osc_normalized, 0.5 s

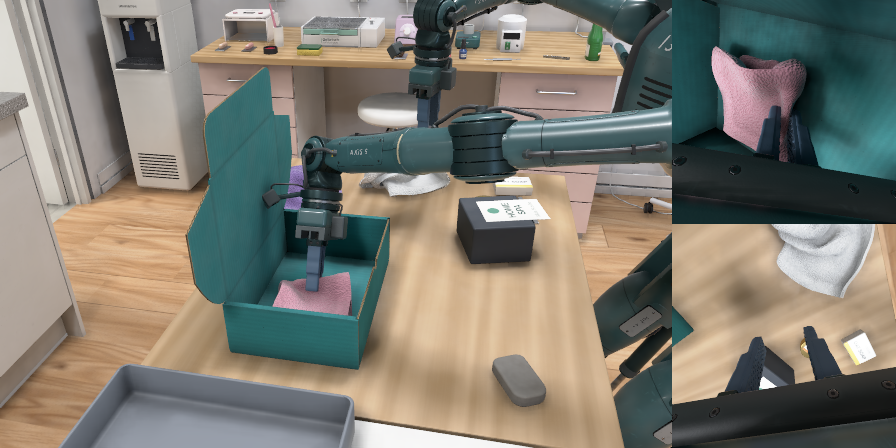R 459 -190 984, 1 0 -100, -26 -96 0, 43. L 603 171 835, 0 50 -86, 1 -86 -50, 9. Base. Camera 369 949 1411, 21 -84 -50, -97 -22 -3

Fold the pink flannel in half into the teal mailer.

[0.000, 0.000, 0.000, 0.000, 0.000, 0.000, 0.22, 0.001, -0.084, -0.007, -0.142, -0.007, 0.000, 0.90, 0.000, 0.000, 0.000]
